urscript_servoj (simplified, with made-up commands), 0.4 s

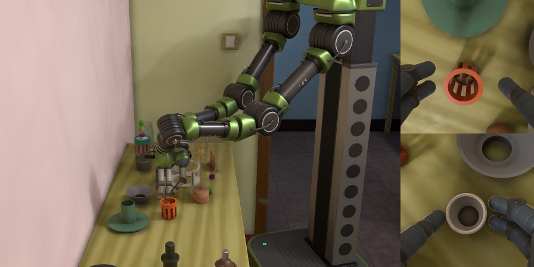R joints -29 38 50 48 -68 60, 672 201 35, 46 33 -82, 57 -82 0, 46, tips 0 -32 145, 12 31 146, -12 31 146. L joints 17 45 55 39 -103 79, 720 347 100, 12 5 -99, 1 -100 -5, 68, tips 0 43 145, 12 -42 146, -12 -42 146. Torso joints 537. Camera 958 1827 823, -23 -91 -33, -97 24 0
right: servoj([-0.5024, 0.6602, 0.8807, 0.8390, -1.1799, 1.0470])
right: rq_move(162)
right: set_thumb([0.000, -0.032, 0.145])
right: set_index([0.012, 0.031, 0.146])
right: set_middle([-0.012, 0.031, 0.146])
left: servoj([0.2943, 0.7917, 0.9537, 0.6724, -1.7926, 1.3753])
left: rq_move(118)
left: set_thumb([0.000, 0.043, 0.145])
left: set_index([0.012, -0.042, 0.146])
left: set_middle([-0.012, -0.042, 0.146])
set_torso([0.537])

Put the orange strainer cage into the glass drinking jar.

right: servoj([-0.4988, 0.5806, 1.1001, 0.8034, -1.2779, 1.1528])
right: rq_move(161)
right: set_middle([-0.012, 0.030, 0.146])
left: servoj([0.3086, 0.7644, 1.0184, 0.6983, -1.7874, 1.5561])
left: rq_move(116)
left: set_index([0.012, -0.043, 0.146])
left: set_middle([-0.012, -0.043, 0.146])
